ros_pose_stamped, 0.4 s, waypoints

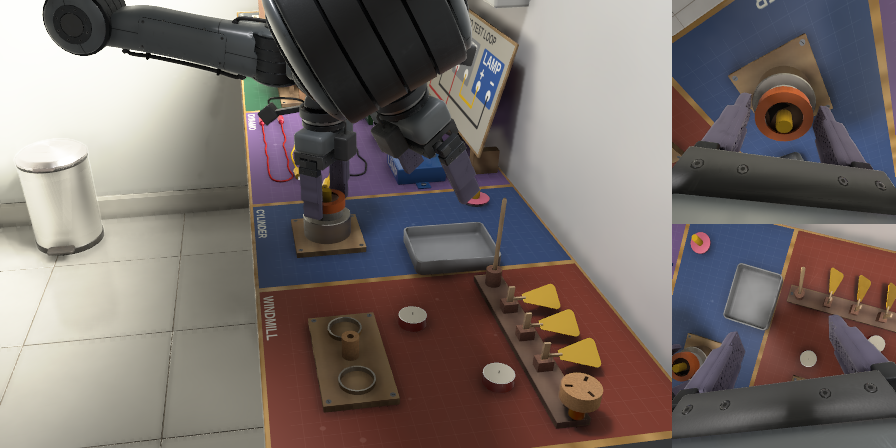R 321 -268 189, 49 -3 -87, -7 -100 0, 94. L 311 -45 69, 1 0 -100, 92 39 0, 70. Base. Camera -263 -821 566, 53 69 -49, 79 -61 -2
right_pose: {position: {x: 0.3208, y: -0.2676, z: 0.1891}, orientation: {x: 0.967, y: -0.035, z: 0.253, w: 0.008}}
right_gripper: {position: 0.0940}
left_pose: {position: {x: 0.3112, y: -0.0450, z: 0.0689}, orientation: {x: 0.553, y: 0.833, z: 0.001, w: 0.003}}
left_gripper: {position: 0.0699}
base: {forward: 0.0000, left: 0.0000, turn_left: 0.000}

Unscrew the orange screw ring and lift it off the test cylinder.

right_pose: {position: {x: 0.3207, y: -0.2678, z: 0.1893}, orientation: {x: 0.967, y: -0.035, z: 0.253, w: 0.008}}
left_pose: {position: {x: 0.3119, y: -0.0457, z: 0.0686}, orientation: {x: 0.849, y: 0.529, z: 0.001, w: 0.000}}
base: {forward: 0.0000, left: 0.0001, turn_left: 0.000}
